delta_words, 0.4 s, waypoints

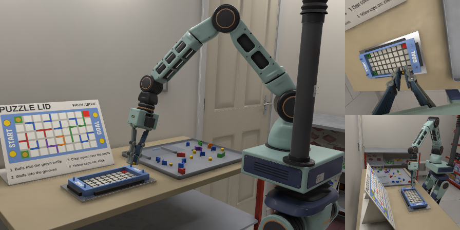R -132 370 1170, -21 96 -18, 72 28 64, 13. Base. Camera 459, 1 17 99, 100 -3 0

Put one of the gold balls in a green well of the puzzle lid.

R left 86 down 2 near 86 tipnear 7 ccw 1 tipleft 8 close 3 B500500500
